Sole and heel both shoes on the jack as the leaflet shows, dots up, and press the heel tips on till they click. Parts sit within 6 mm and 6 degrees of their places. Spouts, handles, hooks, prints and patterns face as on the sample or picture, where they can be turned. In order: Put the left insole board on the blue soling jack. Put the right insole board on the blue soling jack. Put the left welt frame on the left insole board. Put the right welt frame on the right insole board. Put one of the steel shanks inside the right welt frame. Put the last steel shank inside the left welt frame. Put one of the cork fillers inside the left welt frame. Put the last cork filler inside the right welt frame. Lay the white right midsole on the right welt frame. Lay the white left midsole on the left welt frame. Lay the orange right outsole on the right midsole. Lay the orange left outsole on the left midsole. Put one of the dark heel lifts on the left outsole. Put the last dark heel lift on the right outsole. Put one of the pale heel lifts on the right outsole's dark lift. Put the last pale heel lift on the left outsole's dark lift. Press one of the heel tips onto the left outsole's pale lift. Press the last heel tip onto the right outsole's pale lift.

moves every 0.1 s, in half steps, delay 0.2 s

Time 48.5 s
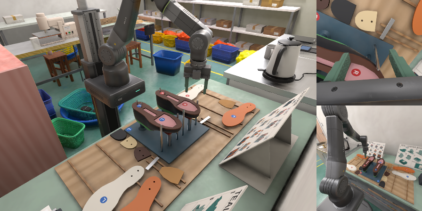C534 R543620449499600500593501462070e491501491

R536590499499546498500
R523588499499530498500
R511568500500514500500
R502542499500504500500
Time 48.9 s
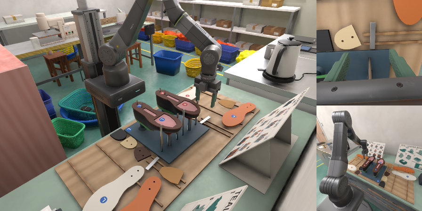C534 R553638448500600500570500429070e504513487

R498518501
hold
hold
hold
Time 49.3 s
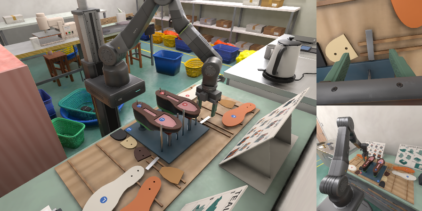C534 R554646448499600500567500426070e508517486

hold
R499512498500500500460
R499526498500500500460
R500534500500500500460
R498532501499500498460
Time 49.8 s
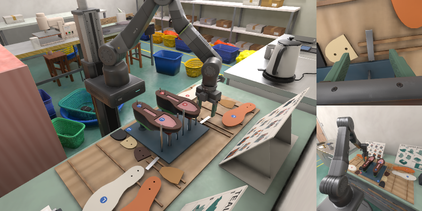C534 R555648448500600500567500426070e509518485

R498530501
R497528499
R500518500
R498508501
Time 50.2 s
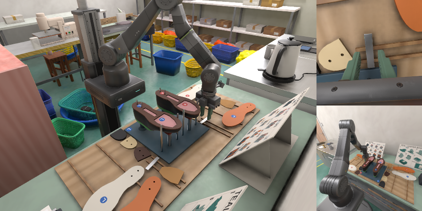C534 R555655448500600500567500426028e512523484

hold
hold
hold
R498500501500500500497
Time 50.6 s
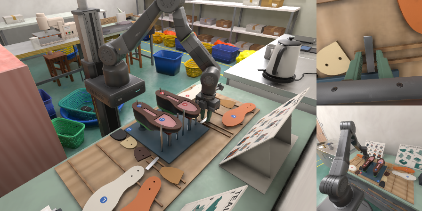C534 R555657448500600500567500426024e513523483

R498500501500500500496
hold
hold
hold
R497498499500500500497
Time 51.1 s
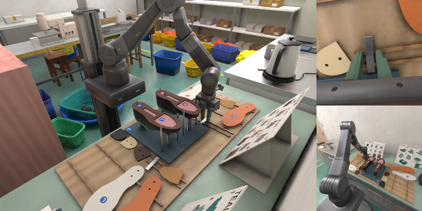C534 R555657448500600500567500426020e513523483

hold
R498498501500500500497
hold
R498498501500500500497
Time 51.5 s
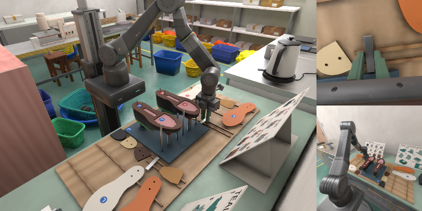C534 R555657448500600500567500426015e513523483

hold
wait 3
R498484501
R498464501
R496434500500498500500
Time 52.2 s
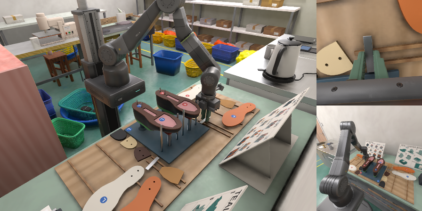C534 R555656448500600500567500426014e512523484

R494408500500494500500
R487388501500490500500
R483380500500482500500
R475380501500472500500
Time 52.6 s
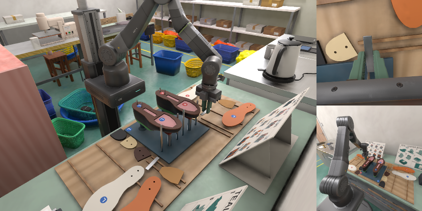C534 R554638448500600500570500429014e503512487

R464388501500462500500
R451408502500450500500
R442430501500438500500
R439456502501432502500
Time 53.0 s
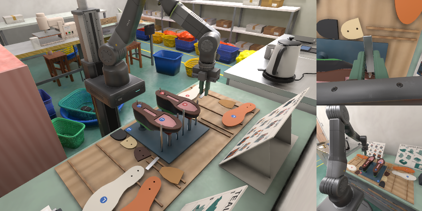C534 R547615448500600499587499451014e488499493

R435478504501428502500
R434500502500426500500
R432516503500424500500
R432528503500424500500
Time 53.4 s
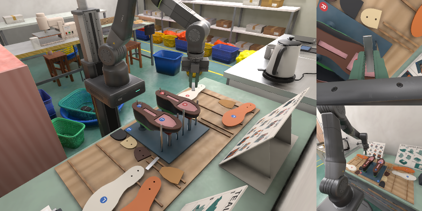C534 R533610448500600500600500501014e477493495

R434534502500426500500
R439538502500432500500
R446538504498440501500
R460530503498456501500
